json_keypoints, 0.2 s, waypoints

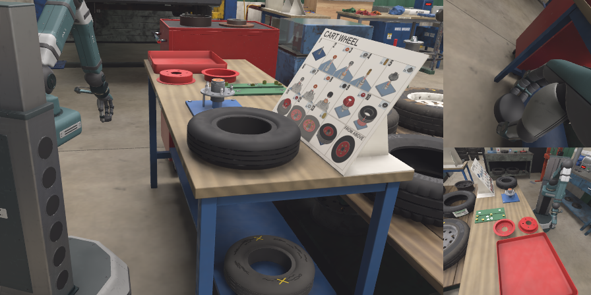R 583 75 648, 0 0 -100, 99 11 0, 44, tips 15 17 124, 24 75 125, 6 76 125. Base. Camera -992 -846 1261, 90 22 -39, 25 -97 5
{"arm": {"points": [583.2, 74.6, 767.8, 551.5, 71.5, 647.9, 614.7, 78.5, 647.8], "thumb": [15.5, 16.9, 124.3], "index": [24.3, 75.4, 125.1], "middle": [6.4, 75.7, 125.1]}, "base": [0.0, 0.0, 0.000]}

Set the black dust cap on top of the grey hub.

{"arm": {"points": [583.3, 74.7, 789.8, 558.9, 72.4, 669.9, 607.4, 77.7, 669.8], "thumb": [14.5, 28.9, 122.3], "index": [22.8, 68.8, 124.2], "middle": [6.3, 70.2, 123.9]}, "base": [-0.2, 0.0, 0.000]}
